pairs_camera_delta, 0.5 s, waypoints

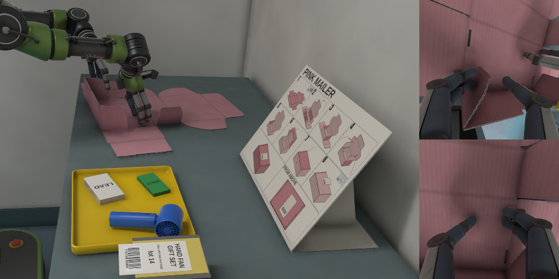R -219 -77 1441, 11 86 50, 55 36 -75, 44, tips 0 -31 146, 12 31 147, -12 30 147. L -345 -177 1531, 28 94 18, 46 3 -89, 46, tips 0 32 145, 12 -29 146, -12 -32 146. Base. Camera 584, 9 -90 -43

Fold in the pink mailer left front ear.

R: position x=-1 y=+12 z=+5 rotation rx=-0.8 ry=+0.4 rz=-0.1 grip=+10 thumb thumb_x=+0 thumb_y=-9 thumb_z=+2 index index_x=+0 index_y=+0 index_z=+0 middle middle_x=+0 middle_y=+2 middle_z=+1 | L: position x=+34 y=-16 z=+30 rotation rx=-2.2 ry=+9.3 rz=-3.2 grip=-1 thumb thumb_x=+0 thumb_y=+0 thumb_z=+0 index index_x=+0 index_y=+0 index_z=+0 middle middle_x=+0 middle_y=+4 middle_z=+0 | base forward=+0 left=+0 turn_left=+0.0
